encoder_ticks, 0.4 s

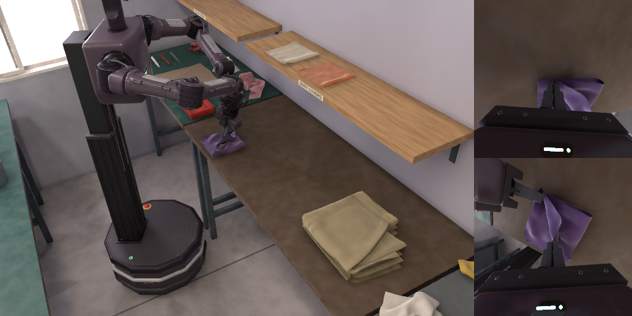R joints 84 19 -106 85 -63 15 103, 431 5 86, -25 26 -93, 76 -54 -35, 1. L joints 71 47 -102 102 -49 -12 -14, 446 124 29, 10 -29 -95, 46 -83 31, 2. Torso joints 767. Base. Camera 646 -1655 1176, -8 80 -59, 100 5 -7
3001,2264,837,3017,1336,2217,3221,1,2856,2584,885,3203,1493,1917,1890,2,767,0,0,2048

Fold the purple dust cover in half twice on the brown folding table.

3024,2241,826,3143,1333,2058,3280,0,2855,2584,885,3203,1494,1917,1889,0,767,0,0,2048
